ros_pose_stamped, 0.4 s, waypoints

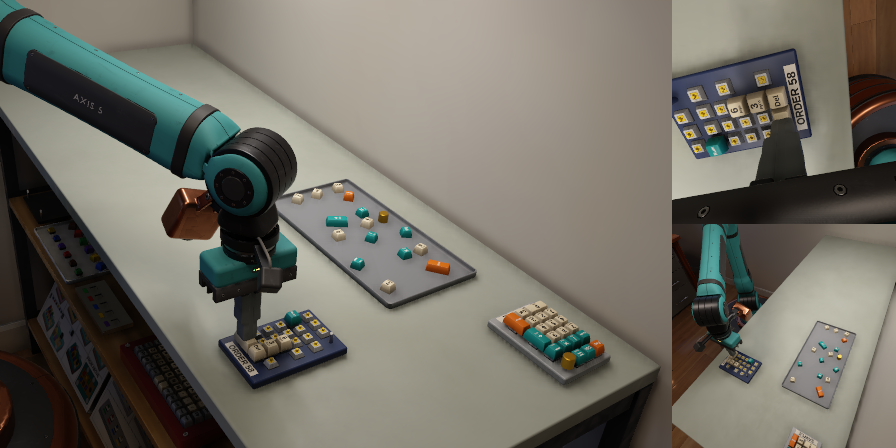R 453 -461 43, 0 0 -100, -100 -9 0, 0. Camera 138 -1164 658, 45 73 -51, 87 -48 8
pose: {position: {x: 0.4526, y: -0.4607, z: 0.0428}, orientation: {x: -0.740, y: 0.673, z: 0.001, w: 0.001}}
gripper: {position: 0.0000}

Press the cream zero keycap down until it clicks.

pose: {position: {x: 0.4527, y: -0.4598, z: 0.0337}, orientation: {x: -0.740, y: 0.673, z: 0.000, w: 0.001}}
gripper: {position: 0.0004}
